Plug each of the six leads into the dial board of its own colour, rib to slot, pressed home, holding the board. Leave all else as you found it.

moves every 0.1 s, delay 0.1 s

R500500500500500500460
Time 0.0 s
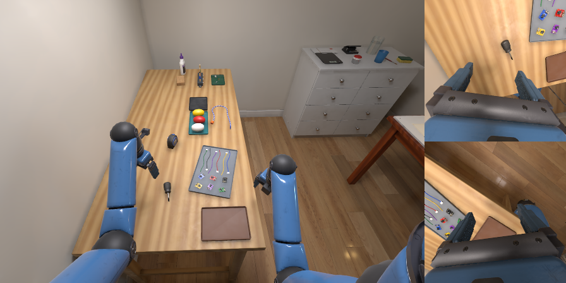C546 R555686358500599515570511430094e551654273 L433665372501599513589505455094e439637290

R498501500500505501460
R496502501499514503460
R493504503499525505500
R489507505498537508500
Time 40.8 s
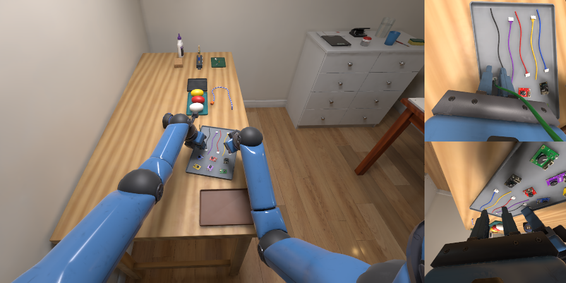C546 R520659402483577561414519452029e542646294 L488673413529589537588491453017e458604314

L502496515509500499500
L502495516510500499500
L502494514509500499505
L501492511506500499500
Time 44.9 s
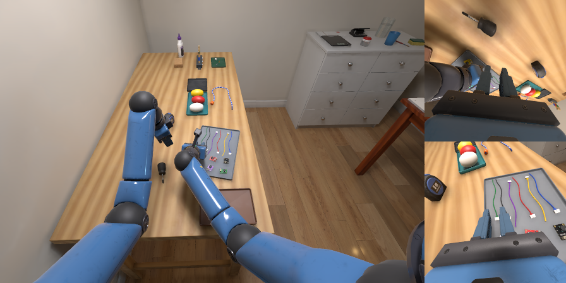C546 R486669410517553583598500480016e521640295 L457642390511595529449481584022e447624303

R500508502
R500505500
R500502500
hold
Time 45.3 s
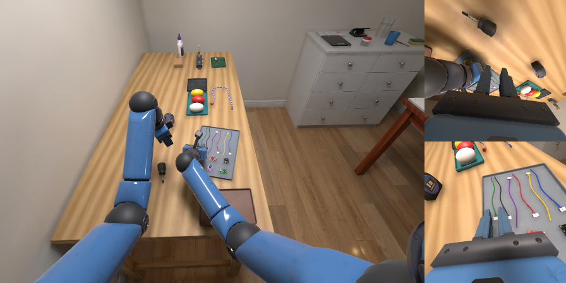C546 R487672412517553583598500480016e521640296 L457642390511595529449481584022e447624303

hold
R500500499500500500491
hold
hold
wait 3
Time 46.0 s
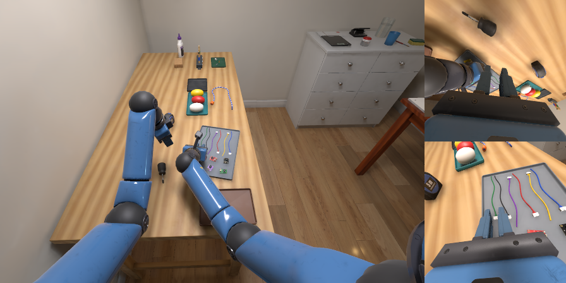C546 R487672412517553583598500480016e521640296 L457642390511595529449481584022e447624303

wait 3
R500500500500500500497
R500500500500500500497
R500500500500500500497
R500500500500500500497
R500499500500500500497
R500493500500500500497
R500485500500500501497
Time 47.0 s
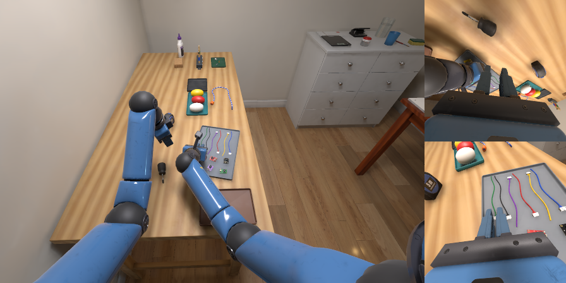C546 R487672412517553583598500480010e521640296 L457642390511595529449481584022e447624303

R500471500500500502497
R501459500499501504497 L500499499501501500506
R500455498497504515497 L500495499503506504500
R499457496494508527497 L501490498505513508500
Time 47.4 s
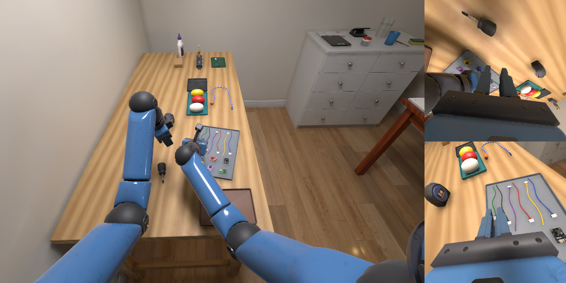C546 R487660411516554583598503479010e521640297 L457642390512595529450480584022e447624303

R499465495490511538497 L503484497508521514500
R497473493486513545497 L503478496511528520500
R496478492484515548504 L504475495511531523500
R495482492482516547500 L505474495510531524500
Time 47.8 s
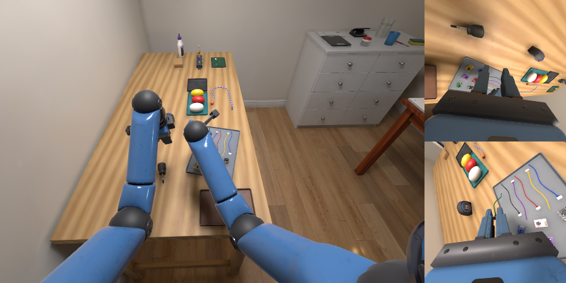C546 R486645409494568573579548461010e524637302 L457635389502592538483462591028e450626301

R494487491479517545500 L506474494509530526500
R493489490476518544500 L506474494507528525500
R492490490474519543500 L504479496505522520500
R491491490472519542500 L503486497503515514500
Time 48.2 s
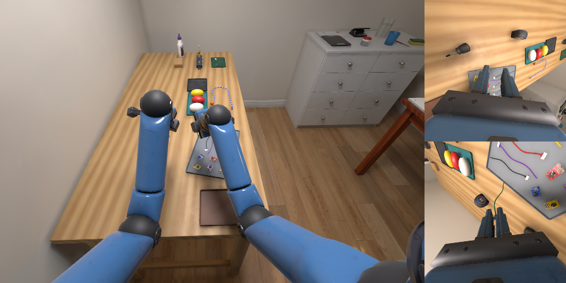C546 R483638405461572557521567429010e530636307 L460623386490584553540455580028e455629298

R490493489470518540500 L502494498502507508500
R490494488468518539500 L500498500
R489493488467517538500 L499500500500500500500
R488493488466516537500
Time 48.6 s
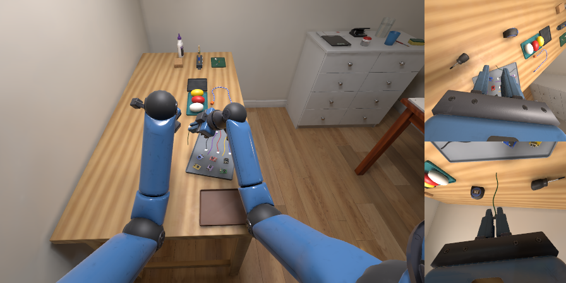C546 R479634400433561542466524409010e536637307 L461620385486581557556459572028e457629297

R488493488464514535500
R488492489462512535500
R488492489462511535500
R489492489461510534500
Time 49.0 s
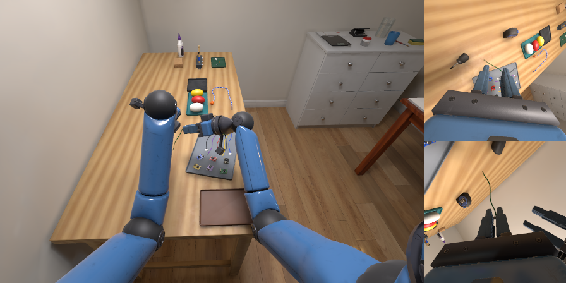C546 R473631395413538532452452426010e539640304 L460620385486581557556459572028e457629297

R490492489460507533500
R490491490460505533500
R490492491460503533500
R491493492460501533500
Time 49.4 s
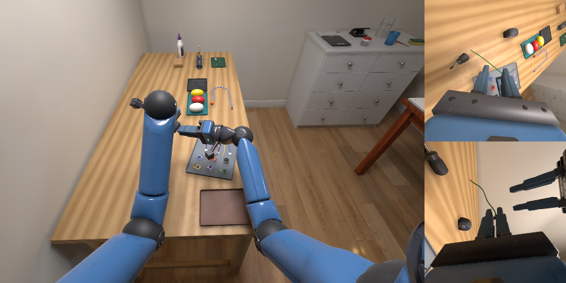C546 R469628391404508528485404477010e540644298 L460620385486581557556459572028e457629297

R493493493459499533500
R494495493460497534500
R494497494461496534500
R496499496464494532500
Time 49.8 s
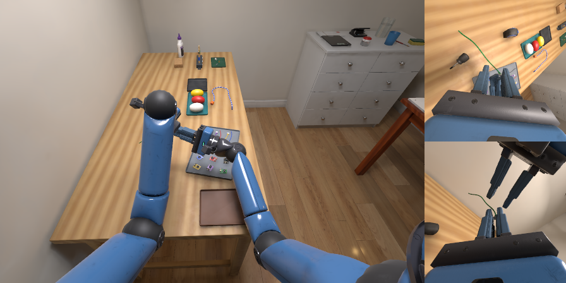C546 R465625388408478532534414538010e539647292 L460620385486581557556459572028e457629297

R497501497472495525500
R499502498481496517500
R500501499491498509500
hold
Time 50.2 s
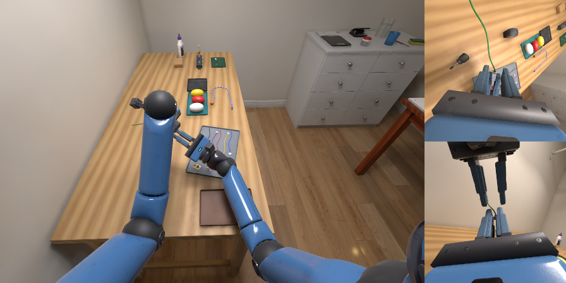C546 R464625386418459540556457571010e538649287 L460620385486581557556459572028e457629297

hold
hold
hold
hold
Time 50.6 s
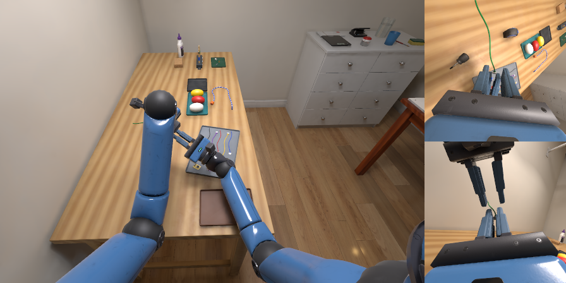C546 R464625386419458540557460572010e538649287 L460620385486581557556459572028e457629297

R500499499
hold
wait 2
L500505504500500500495
L500511508500500500489
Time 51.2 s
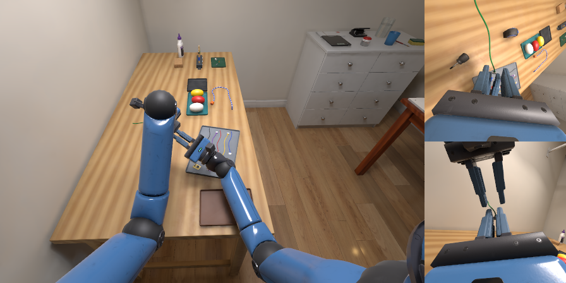C546 R464625386419458540556459572010e538649287 L460620385486581557556459572028e457629297

L499512508
L499509506
L500507503
L501504502
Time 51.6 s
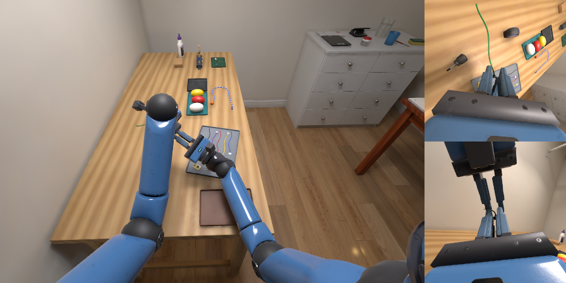C546 R464625386419458540556459572010e538649287 L460624388486581557556459572017e457630296

L501502501
hold
hold
hold
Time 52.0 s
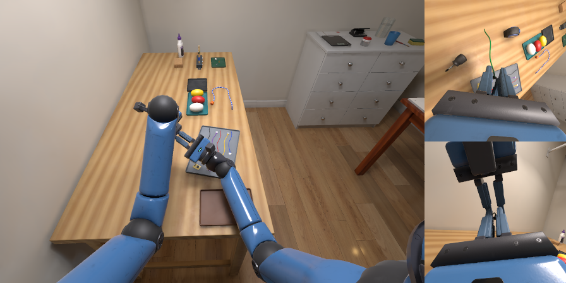C546 R464625386419458540556459572010e538649287 L460626389486581557556459572017e456630296

L500499500500500500490
hold
hold
hold
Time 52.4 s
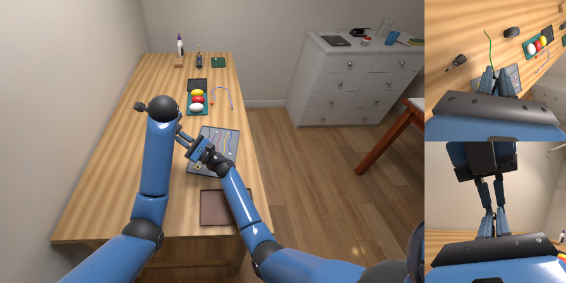C546 R464625386419458540556459572010e538649287 L460626389486581557556459572017e457630296

hold
hold
hold
hold
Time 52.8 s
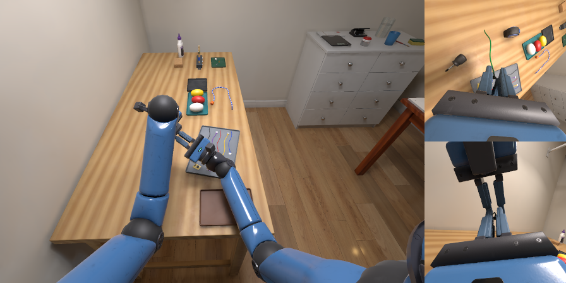C546 R464625386419458540556459572010e538649287 L460626389486581557556459572017e457630296

hold
hold
hold
hold
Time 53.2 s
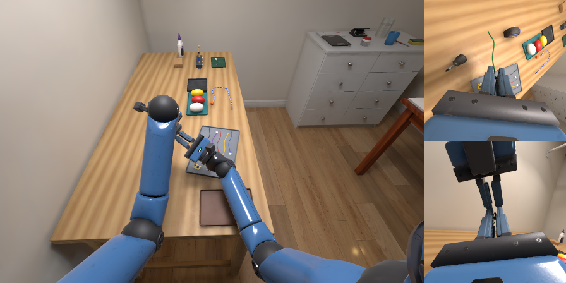C546 R464625386419458540557459572010e538649287 L460626389486581557556459572011e457630296

hold
R499500499500500500511
hold
hold
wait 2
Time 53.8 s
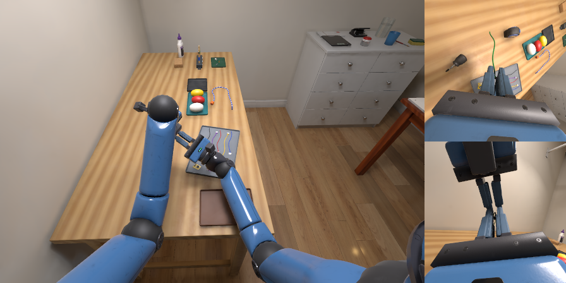C546 R464625386419458541557459572014e538649287 L460626389486581557556459572011e457630296

L500500499
R501500500
R503502500
R506506500
R510511499500499499500
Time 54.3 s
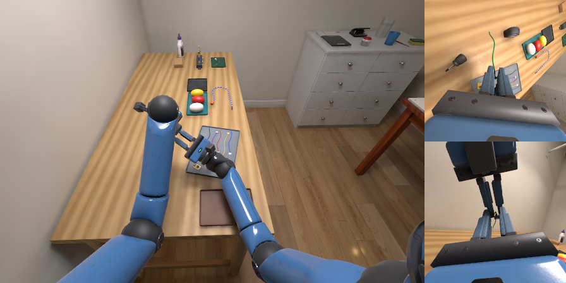C546 R464626386419458540557459572021e538649287 L460626389486581557556459572011e457630296

R515515498500498498508 L500500500500499499500
R524519497501494495500 L503504499499495493500
R531523495501489491500 L507508497498489485500
R538527493498485485500 L512514495497480476500
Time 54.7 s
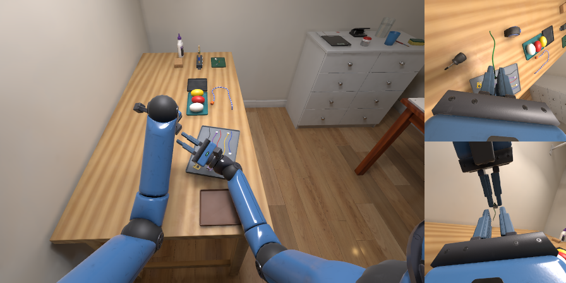C546 R471632385415461536552457574021e541649286 L461627389488582556552457574011e456630296

R544531492494483479500 L516519493495472468500
R546533492489485475500 L518521492492468465500
R546534492484487473500 L519521491489466465500
R546534492479491471500 L520521490486465466500
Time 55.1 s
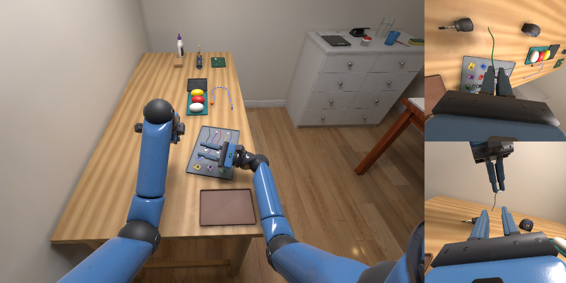C546 R490646382402490518520454586029e549648291 L467634386505587548498452588011e454631295

R545534493476495469500 L520520491484465468500
R541533495475499470500 L521518492481464469500
R534530496476502474500 L521516492479464471500
R520522497484502483500 L522515492477464473500
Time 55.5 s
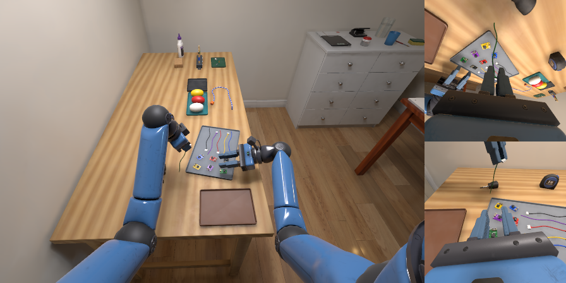C546 R509661379407536505498484599029e555645296 L477643382527590535436490576011e452632294

R508514498492502491500 L522514493475464474500
R502507499497501496500 L521513494474465475500
L521512494472466477500
L521511495470466479500
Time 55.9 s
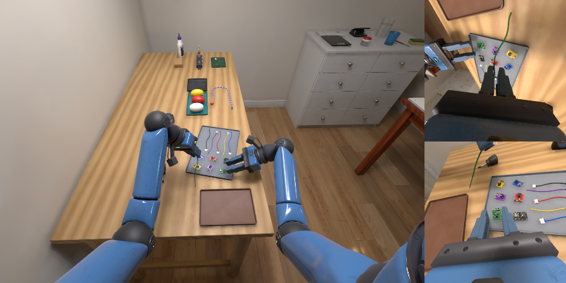C546 R515668377414551500500500600029e555644298 L486650379547586522413542526011e451633294

L520510497468466480500
L520510498467467481500
L519510498465468482500
L518510499464470483500
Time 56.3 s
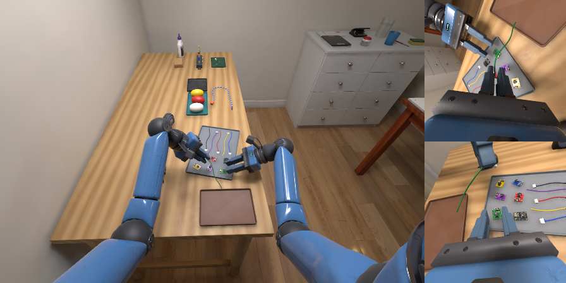C546 R515668378414551500500500600029e555644298 L496655378564576511434562457011e450632295

L517510500463471484500
L516510501462472485500
L515510502463474486500
L511508502471481490500
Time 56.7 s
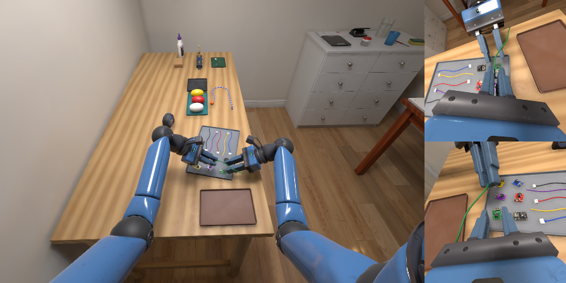C546 R515668378414552500500500600029e555644298 L503660378578562502478532408011e450630297

L506505501480488494500
L503502500490493497500
L501501500497498499500
L500500499
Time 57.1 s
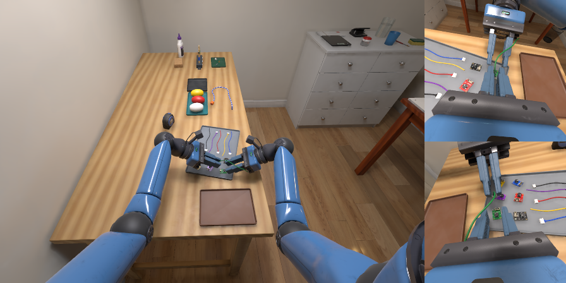C546 R515668377414551500500500600029e555644298 L507662378585553501501501400011e450629298

hold
hold
hold
R497504500
R495508501
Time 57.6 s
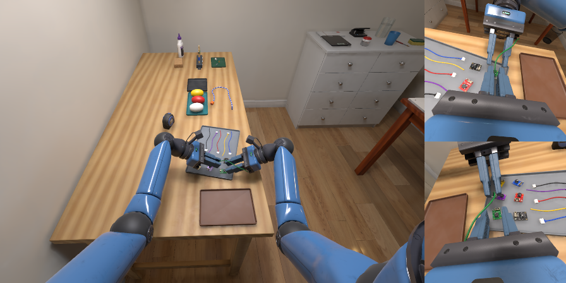C546 R515668378414551500500500600029e555644298 L507662378585553500500500400011e450629298

R495509501
R497507500
R499504499
R500502500
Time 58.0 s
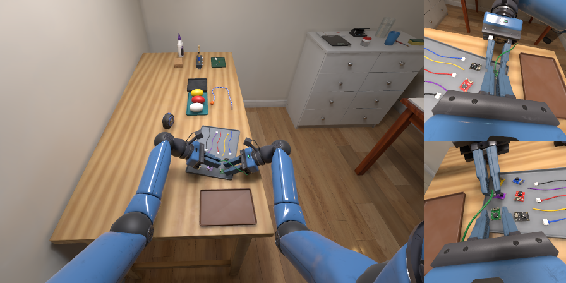C546 R513672378414551500500500600029e555644298 L507662378585553500500500400011e450629298

R500501500
hold
R500499500500500500470
R500499500
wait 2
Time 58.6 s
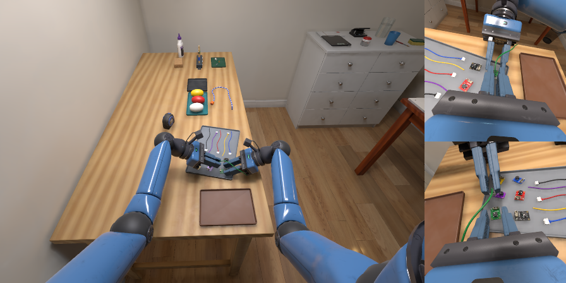C546 R513672378414551500500500600029e555644298 L507662378585553500500500400011e450629298

hold
hold
L501500500
R500499499 L503503500
R500498499 L505506500
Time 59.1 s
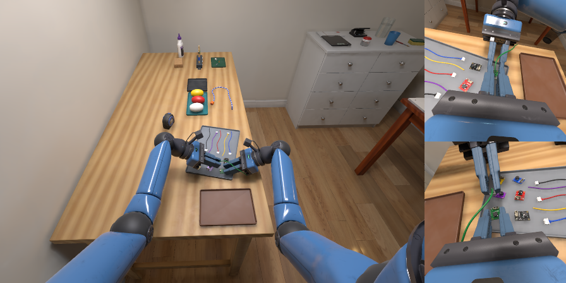C546 R513672378414551500500500600020e555644298 L507662378585553500500500400011e450629298

R500499500 L507509500
R500501500 L508510500
L505507500
L501504500
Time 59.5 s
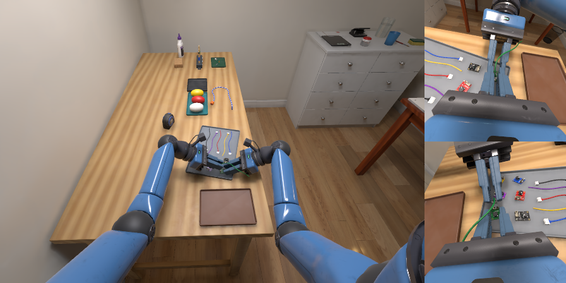C546 R513672378414551500500500600020e555644298 L510666378585553500500500400011e451628299

L500502500
hold
hold
L492496499500497499500
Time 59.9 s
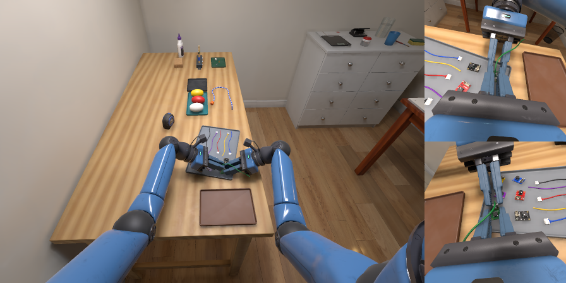C546 R513672378414551500500500600020e555644298 L510667378585553500500500400011e451628299

L484492499500494497500
L478490499
L478490499500499499500
L485493499
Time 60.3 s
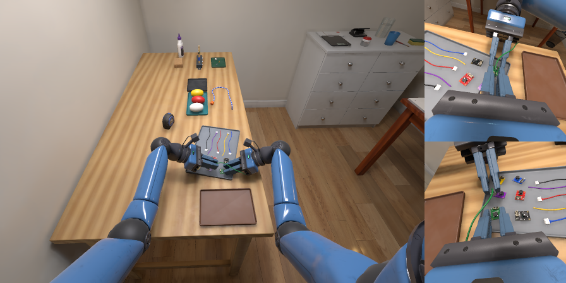C546 R513672378414551500500500600020e555644298 L503664378586551505506501400011e448632296

L496497500
L508502500
L516504501
L519507501
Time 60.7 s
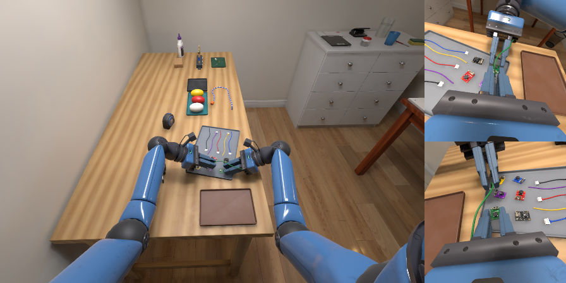C546 R513672378414551500500500600020e555644298 L503664378586551505506500400011e447632295

L518508500
L513507500
L508505500
L504504500
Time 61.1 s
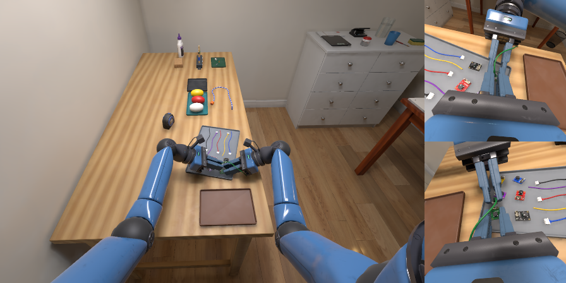C546 R513672378414551500500500600020e555644298 L510667378586551505506500400011e450631296

hold
L500501500
hold
hold
